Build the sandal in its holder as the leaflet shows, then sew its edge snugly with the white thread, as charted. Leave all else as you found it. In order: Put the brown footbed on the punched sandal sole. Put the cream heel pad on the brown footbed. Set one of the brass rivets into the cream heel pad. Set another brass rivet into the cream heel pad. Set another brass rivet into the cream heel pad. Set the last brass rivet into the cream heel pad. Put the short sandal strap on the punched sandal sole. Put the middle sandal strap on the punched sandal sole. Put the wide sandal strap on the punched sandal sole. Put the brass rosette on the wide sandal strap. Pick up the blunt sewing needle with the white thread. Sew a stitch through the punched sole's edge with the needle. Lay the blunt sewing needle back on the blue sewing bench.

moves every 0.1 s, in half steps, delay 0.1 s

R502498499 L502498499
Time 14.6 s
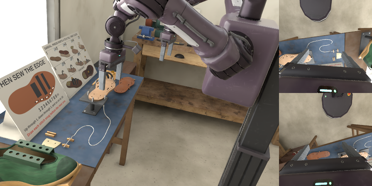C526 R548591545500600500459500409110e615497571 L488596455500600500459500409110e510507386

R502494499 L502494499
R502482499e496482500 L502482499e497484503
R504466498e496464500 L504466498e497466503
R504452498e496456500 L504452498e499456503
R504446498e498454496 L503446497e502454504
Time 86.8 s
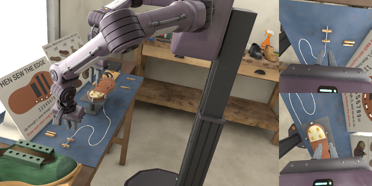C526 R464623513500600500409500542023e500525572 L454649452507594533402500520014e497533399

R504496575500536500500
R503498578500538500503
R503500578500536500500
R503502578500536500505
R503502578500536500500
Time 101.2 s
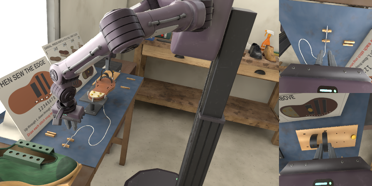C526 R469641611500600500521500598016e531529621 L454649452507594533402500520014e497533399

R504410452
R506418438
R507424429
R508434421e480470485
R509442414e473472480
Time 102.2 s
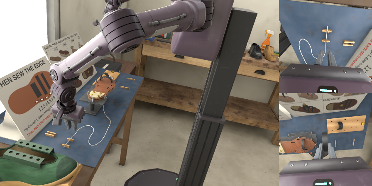C526 R472605571500600500521500598016e525510616 L454649452507594533402500520014e497533399

R509496396e449490442
R510510398e449488433
R509524405
R507544420
R507560435
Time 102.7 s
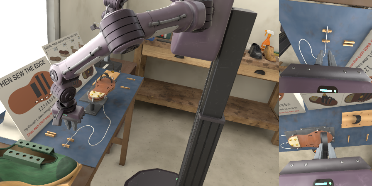C526 R474606543500600501521499598016e512507599 L454650452507594533402500520014e497533399

R506562460
R503552483
R503530497
hold
hold
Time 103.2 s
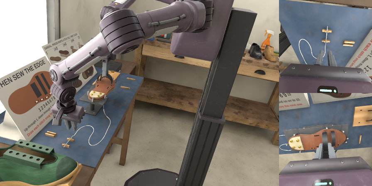C526 R474620533501600500521500598016e506516591 L454649452507594533402500520014e498533399

hold
R503498501
hold
hold
R503498503
hold
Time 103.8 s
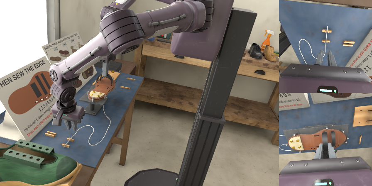C526 R474620533500600500521500598016e506516591 L454649452507594533402500520014e498533399

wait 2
R502502504
R502506504
R503508503
R503508501
R503510501
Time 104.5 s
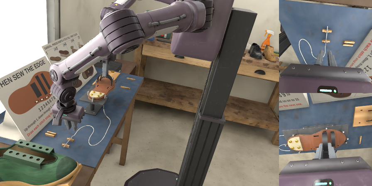C526 R474621533500600500521500598016e506517591 L454649452507594533402500520014e498533399

R503510501
R503508501
R503508501
R503510501
R503510503
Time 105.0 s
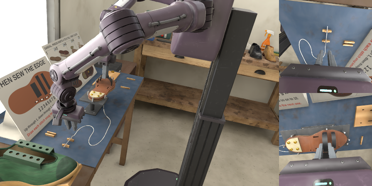C526 R474624533500600500521500598016e505519590 L454649452507594533402500520014e498533399

R503510503
R503514503
R503516503
hold
hold
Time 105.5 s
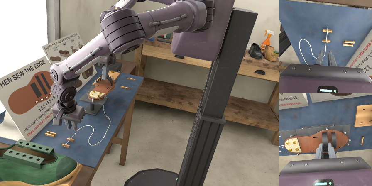C526 R474625533500600500521500598016e505519590 L454649452507594533402500520014e497533399

R503508503
R503502501500500500510
R503502501500500500509
hold
hold
hold
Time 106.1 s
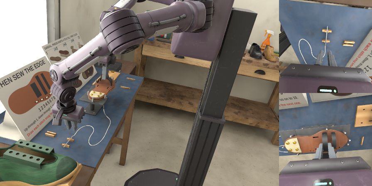C526 R474625533500600500521500598019e505519590 L454649452507594533402500520014e497533399

hold
R503494503
R503480507
R501466517e507474515
R499468545e516472530
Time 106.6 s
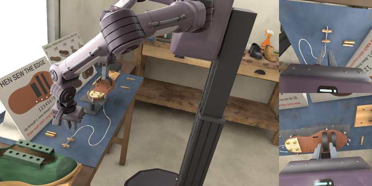C526 R474624533500600500521500598025e505519591 L454649452507594533402500520014e498533399

R495480575500500500503e526480547
R493496594e532492554
R491506599500500500510e532498549
R493516598e532502545
R492520596500500500505e533502542
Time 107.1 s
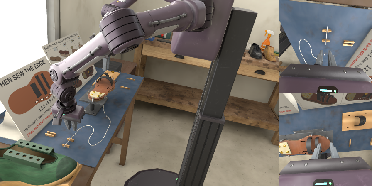C526 R472620553500600500521500598035e513514603 L454649452507594533402500520014e497532399

R492522596e530504537
R490524597
R492528596
R493530594e523528527
R492532592e521532526
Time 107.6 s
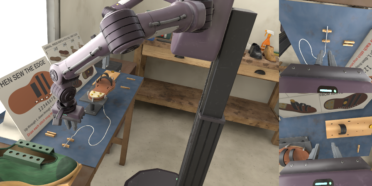C526 R469627580500600500520500598040e521516613 L454649452507594533402500520014e498533399

R493534585e510524511
R495534566501500502500
R497528546
R501516522e500520500
hold
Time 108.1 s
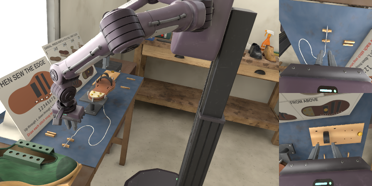C526 R467636600500600500520500598040e525522617 L454649452507594533402500520014e497533399

hold
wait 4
R502500499
hold
R502498499
hold
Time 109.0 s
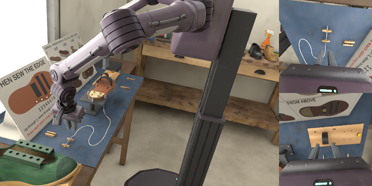C526 R467637600500600500520500598040e526523618 L454649452507594533402500520014e498533399

hold
R502518499
R502536499
R502538499
R502530499
R504524500
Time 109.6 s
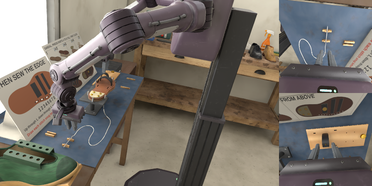C526 R467644600500600500520500598040e524527616 L454649452507594533402500520014e498533399

R503520501
R503512501
hold
hold
R502498499500500500476
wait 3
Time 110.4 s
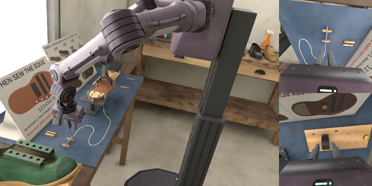C526 R467647600500600500520500598040e523529615 L454649452507594533402500520014e498533399

hold
hold
R504496500
R505476496
R503452488
